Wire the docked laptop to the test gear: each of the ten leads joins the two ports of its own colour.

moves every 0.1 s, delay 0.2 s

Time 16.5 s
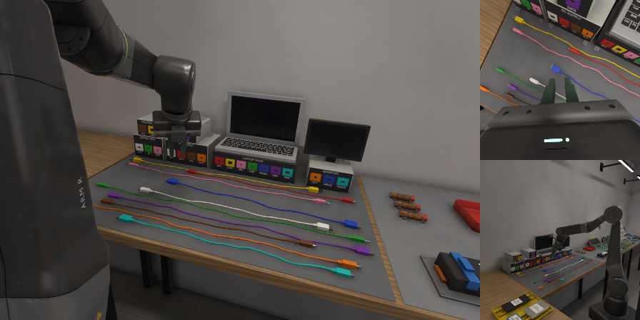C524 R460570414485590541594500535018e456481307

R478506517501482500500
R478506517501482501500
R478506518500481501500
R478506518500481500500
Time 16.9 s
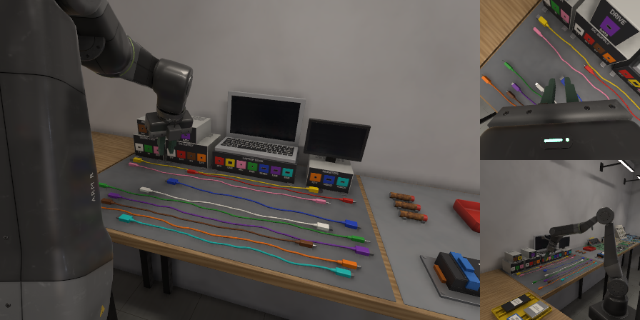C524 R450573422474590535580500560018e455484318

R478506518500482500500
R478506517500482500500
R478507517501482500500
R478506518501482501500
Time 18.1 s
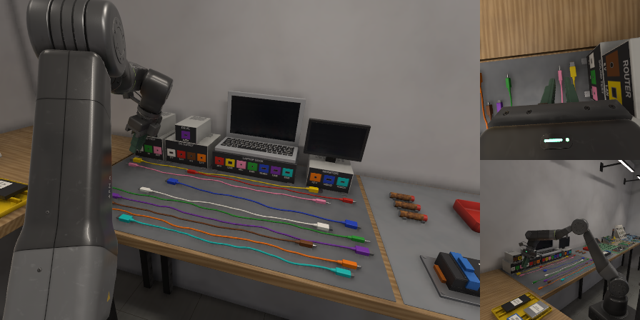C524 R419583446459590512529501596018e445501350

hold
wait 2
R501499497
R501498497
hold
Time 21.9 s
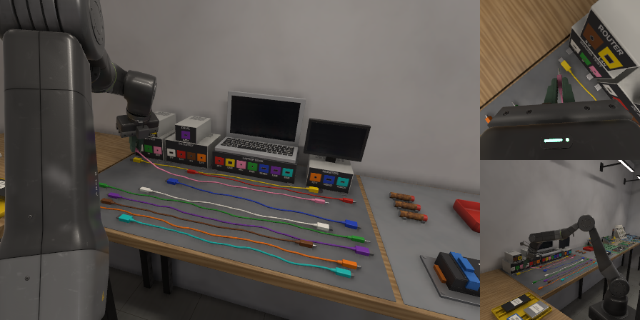C524 R422581444474590535580500559009e443493338

R507498497500518500500
R507497497500519500500
R506498497500519500500
R506498497500519500500
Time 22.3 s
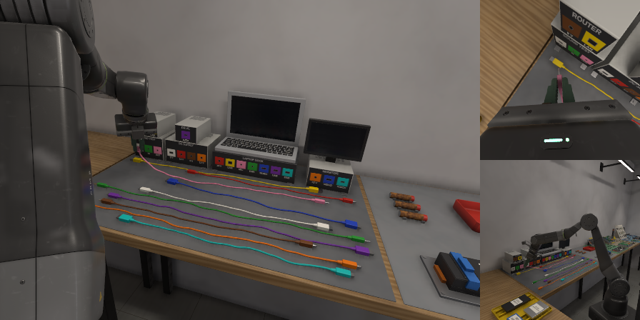C524 R424581444484590540592500538009e443492335

R506498497500519500500
R506497497500518500500
R506498497500518500500
R507502500500519500500
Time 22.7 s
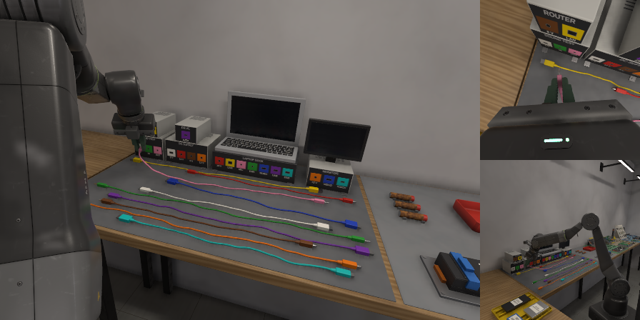C524 R426580443496590543599500510009e441491333

R507508504500519500500
R507516511500516500500
R507521516500512500500
R506515517501507500500
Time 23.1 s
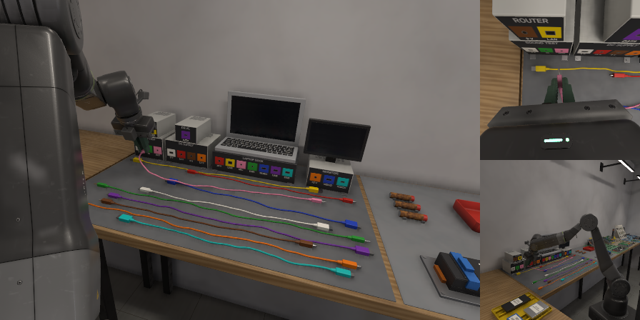C524 R429583444508590543598500482009e439492335

R505505515501503500500
R504500508
hold
R500498499
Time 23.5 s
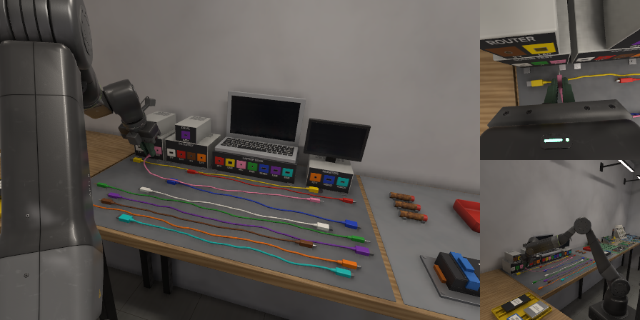C524 R432588452512590542596500473009e437498344

hold
hold
hold
R502499503
R503499507500500501500
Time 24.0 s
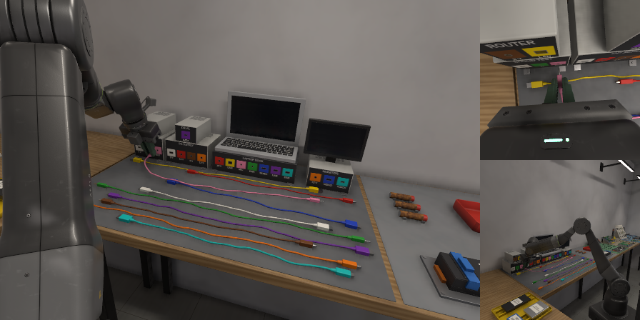C524 R431588452512590542596500473009e437498344

R503499509
R503499507
R503499504
R502499502
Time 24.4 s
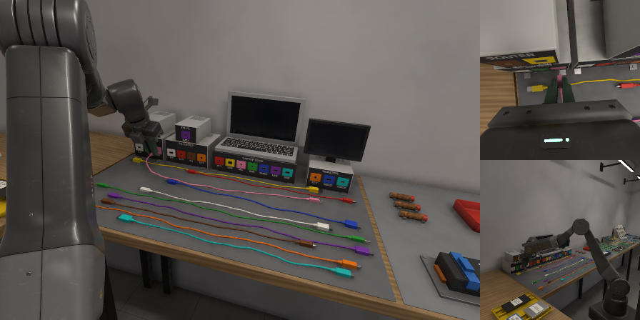C524 R432588455511590542596500474009e437500346

hold
hold
R503499505
R504499508
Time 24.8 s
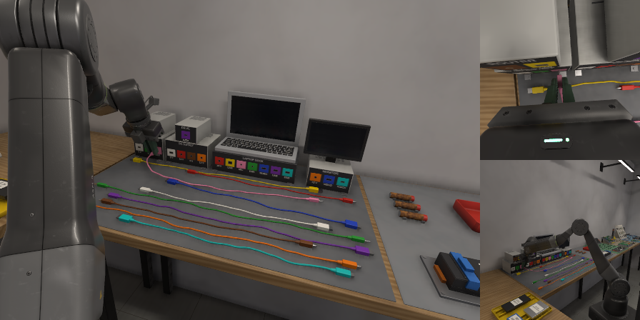C524 R432588455511590541596501474009e437500347

R504499509
R505499510
R504499510
hold
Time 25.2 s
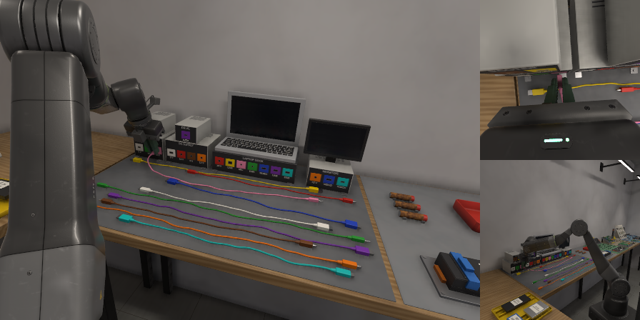C524 R433588457511591540596500474009e437501349

hold
R502499502
R501499498
hold
R501499498
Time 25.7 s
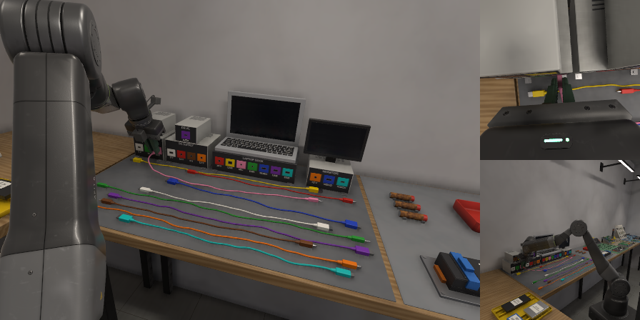C524 R433588457511591541596500473009e437501348

hold
hold
R501499498500500499510
R501499498500500499508
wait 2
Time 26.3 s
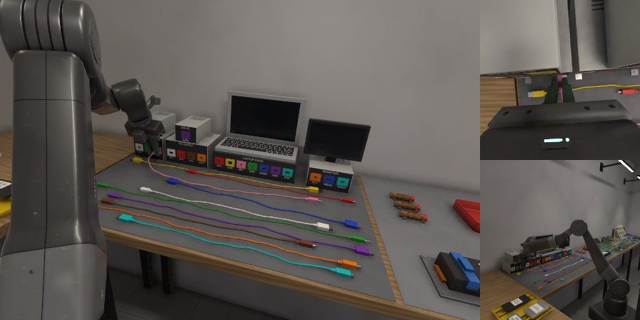C524 R433588457511590542596500474009e437501348

hold
hold
R499494496
R498487492
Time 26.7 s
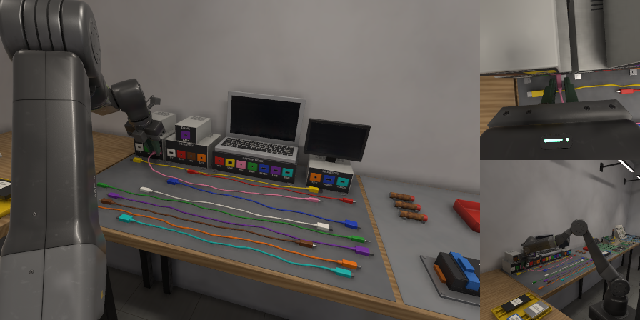C524 R433588457512590542596500473017e437501348

R495480482501500500503
R491477470
R492480465500496500500
R498489469500489500500
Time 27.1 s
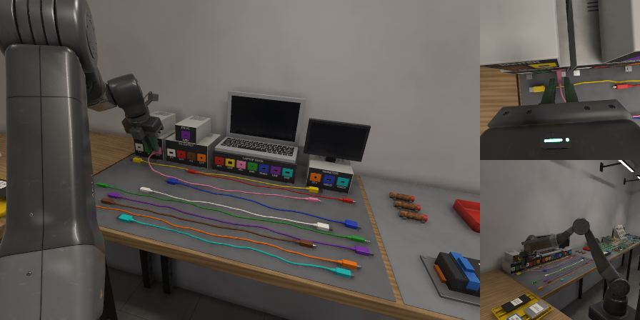C524 R431582452512590542596500474017e438495340

R502496476500484500500
R505499481500482500500
R505500483499482500500
R506500484499482500500
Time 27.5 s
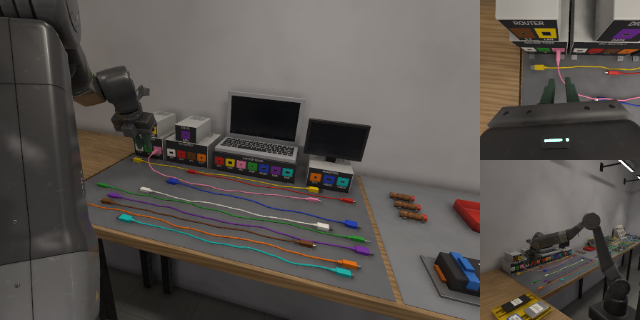C524 R431578439504590544600500491020e442489329

R506500484500482500500
R506500483500482500500
R505500483500482500500
R505500484500481500500
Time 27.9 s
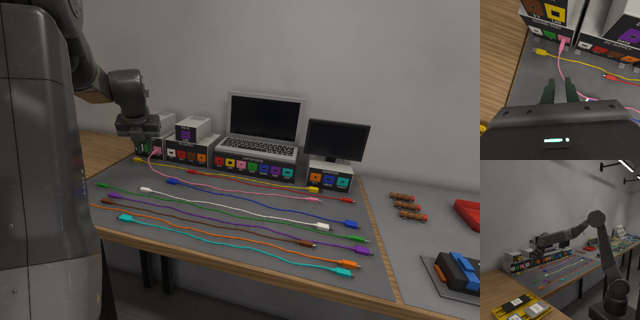C524 R433579433492590543598500519020e446486323

R506500484500481500500
R506500484500482500500
R506500484500482500500
R506500484500482500500
